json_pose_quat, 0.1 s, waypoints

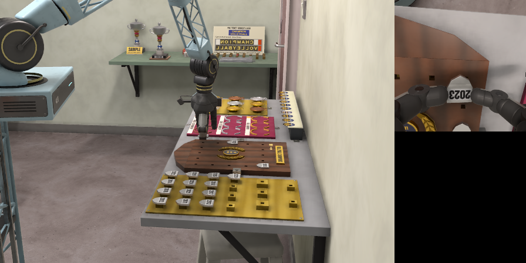R 615 429 45, 0 5 -100, 18 98 5, 29, tips 0 -28 158, 30 103 173, 0 24 160, -30 107 171. Base. Camera 469 -1407 651, 6 95 -30, 100 -7 0
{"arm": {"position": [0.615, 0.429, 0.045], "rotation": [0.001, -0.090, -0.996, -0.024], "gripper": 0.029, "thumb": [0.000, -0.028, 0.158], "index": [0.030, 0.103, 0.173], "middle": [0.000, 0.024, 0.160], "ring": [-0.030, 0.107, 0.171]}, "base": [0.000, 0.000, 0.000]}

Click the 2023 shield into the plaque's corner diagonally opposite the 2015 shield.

{"arm": {"position": [0.614, 0.441, 0.036], "rotation": [0.000, -0.088, -0.996, -0.023], "gripper": 0.016, "thumb": [0.000, -0.026, 0.157], "middle": [0.000, 0.019, 0.158], "ring": [-0.030, 0.112, 0.167]}}
